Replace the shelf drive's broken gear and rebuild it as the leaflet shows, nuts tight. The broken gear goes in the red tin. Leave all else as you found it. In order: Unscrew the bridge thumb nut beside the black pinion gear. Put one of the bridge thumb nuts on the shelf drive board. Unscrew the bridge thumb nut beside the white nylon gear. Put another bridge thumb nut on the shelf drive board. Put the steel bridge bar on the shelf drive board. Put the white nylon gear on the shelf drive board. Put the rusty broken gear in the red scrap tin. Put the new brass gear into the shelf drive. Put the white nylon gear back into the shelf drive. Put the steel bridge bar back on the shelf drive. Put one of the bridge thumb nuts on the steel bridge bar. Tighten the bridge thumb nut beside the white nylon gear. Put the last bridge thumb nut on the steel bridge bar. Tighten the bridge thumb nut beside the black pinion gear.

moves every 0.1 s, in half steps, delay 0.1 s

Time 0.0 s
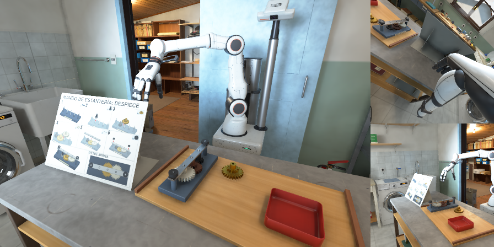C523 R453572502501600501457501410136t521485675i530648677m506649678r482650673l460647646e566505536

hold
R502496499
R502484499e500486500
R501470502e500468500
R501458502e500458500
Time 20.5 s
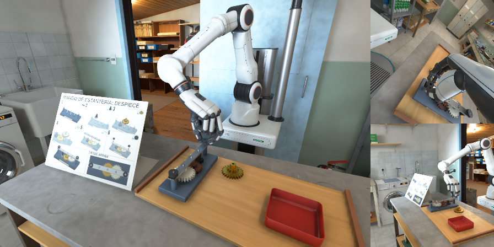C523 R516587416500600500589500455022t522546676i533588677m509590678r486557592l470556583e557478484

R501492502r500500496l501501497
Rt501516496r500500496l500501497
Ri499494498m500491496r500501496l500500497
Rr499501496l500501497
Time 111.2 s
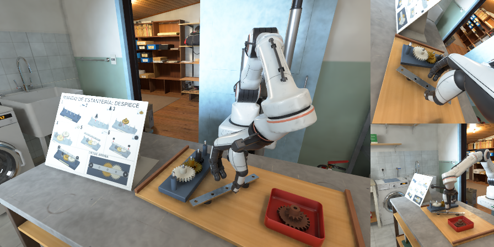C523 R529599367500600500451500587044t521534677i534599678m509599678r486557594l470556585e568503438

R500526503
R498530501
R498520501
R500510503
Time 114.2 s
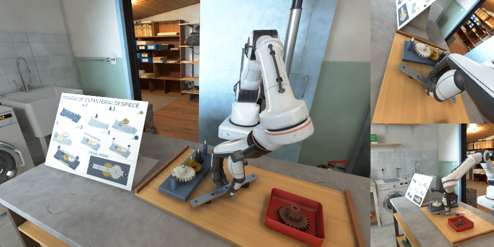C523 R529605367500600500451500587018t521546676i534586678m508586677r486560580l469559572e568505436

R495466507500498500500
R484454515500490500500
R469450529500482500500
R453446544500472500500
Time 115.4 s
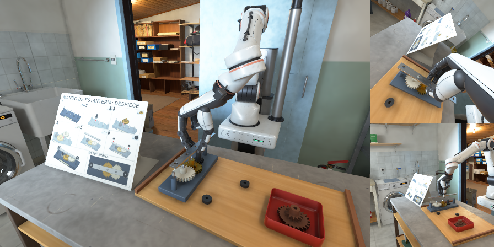C523 R505579388501600500415501553018t521546676i534586678m508586677r486560580l469559572e568481467

R492526509501496502500
R498532504
R500522503
hold
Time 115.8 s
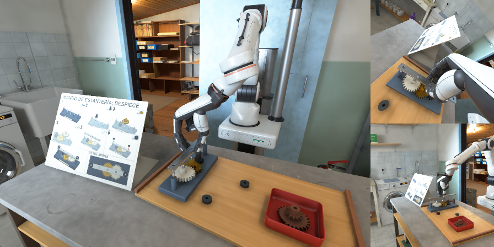C523 R502584391501600501412500548018t521546676i534586678m508586677r486560580l469559572e568481469

R501500504
hold
hold
hold
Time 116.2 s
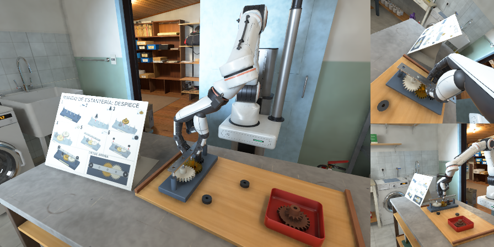C523 R502585391500600500412500548018t521546676i534586678m508586677r486560580l469559572e568481468

R501496502
hold
hold
R501498502
hold
Rt503529490r499501499
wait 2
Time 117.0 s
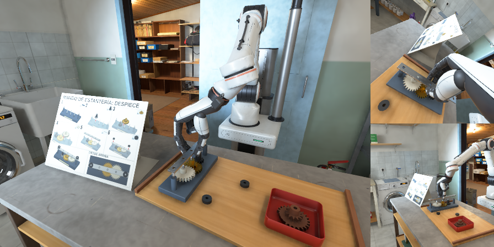C523 R502585391500600500413500548018t521546676i534585678m508586677r486560579l469559572e568481468

R501500502500502500500
R501504502500504500500
R500506500
R498506501
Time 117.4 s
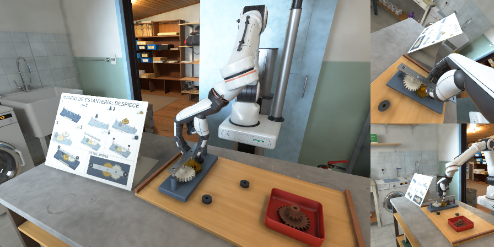C523 R502586391500600501413500550018t520546676i534585678m508586677r485561579l469559572e567481467

R500506503
R501504504
R501502502
R501502502
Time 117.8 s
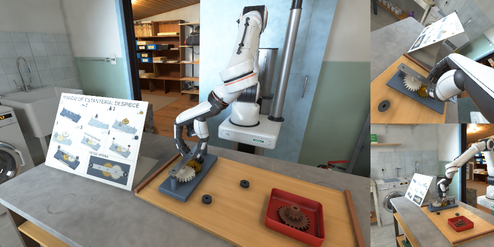C523 R502588391500600501413500550018t520546676i534585678m508586677r485561579l469559572e567482467

hold
hold
hold
R500500503
R500506503
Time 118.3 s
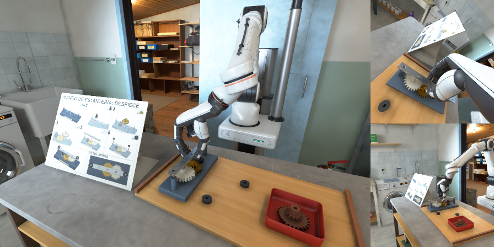C523 R502589390500600500413500550018t521546676i534585678m508586677r485561579l469559572e567482466

R500508503
R501508502
R501506502
R500504503
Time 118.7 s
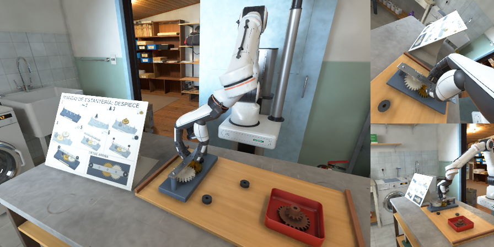C523 R502591390500600501413500550018t521546676i534586678m508586678r485561579l469559572e567482466

R500502503
R500502503
hold
hold
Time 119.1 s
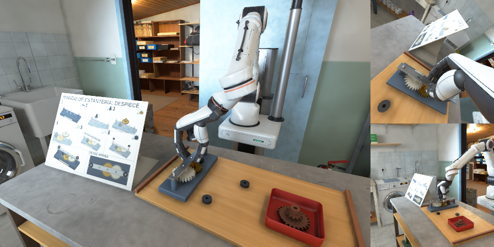C523 R502592391500600501413500550018t521546676i534585678m508586677r485561579l469559572e566482465

hold
Rt501515496i499492498m500493498
Rt499500500i500499500m500499500
R501494502t500499500i500501500m500501500
R501490502t500499500i500501500m500502500
R501480502t500499499i500502499m500502499
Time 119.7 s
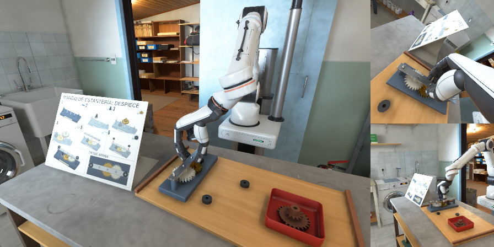C523 R502592390500600501413500550022t520544677i534587679m509587678r485561579l469559572e566482465

R502468499498496501500t500498499i500503499m500502499
R504456492498488501500t501492500i500509500m500508500r500500504l501498504
R508454484500480500500t501490500i500511500m500510500r500498505l500498504
R512472470500466500500r500497510l501497508
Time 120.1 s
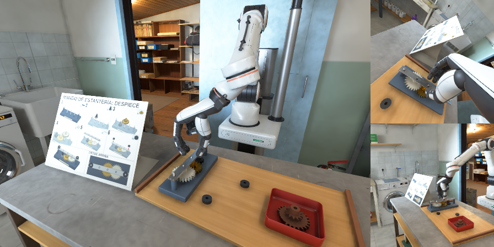C523 R503584389500600500410500544033t521539676i534594678m509593678r485560582l469558574e568481468

R515492460500452500500t500496500m500504500l500499505
R517504454500444500500r500500505l501500504
R519508447497438500500r500500503l501500502
R521512446497436500500r500500503l501500502
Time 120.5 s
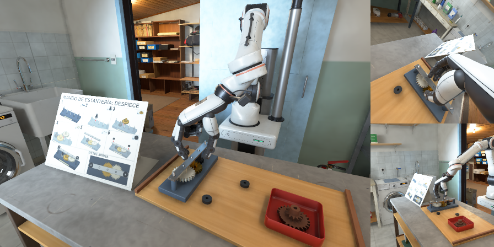C523 R505583381500600501401500514045t521533676i534599678m509599677r485558590l469556581e570479471

R521512443497436500500l500500502
R521512446496438501500r500500502l500500502
R519512450496440501500
R517520456497448500500l501499501
